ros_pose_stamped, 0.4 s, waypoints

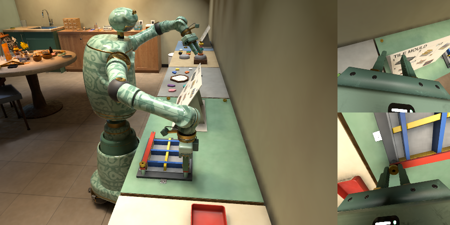R 352 -711 68, 0 0 -100, 22 97 -1, 24. L 556 49 333, 47 -43 -77, -67 -74 0, 40. Base. Camera 220 -1408 652, 9 89 -45, 99 -11 -2
right_pose: {position: {x: 0.3518, y: -0.7106, z: 0.0681}, orientation: {x: -0.113, y: -0.994, z: 0.002, w: 0.001}}
right_gripper: {position: 0.0244}
left_pose: {position: {x: 0.5556, y: 0.0487, z: 0.3327}, orientation: {x: 0.878, y: -0.339, z: 0.316, w: 0.122}}
left_gripper: {position: 0.0402}
base: {forward: 0.0000, left: 0.0000, turn_left: 0.000}

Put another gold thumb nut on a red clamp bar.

right_pose: {position: {x: 0.3536, y: -0.7106, z: 0.0685}, orientation: {x: -0.239, y: -0.971, z: 0.004, w: 0.000}}
right_gripper: {position: 0.0395}
left_pose: {position: {x: 0.5559, y: 0.0492, z: 0.3320}, orientation: {x: 0.878, y: -0.339, z: 0.316, w: 0.122}}
base: {forward: 0.0000, left: 0.0000, turn_left: 0.001}
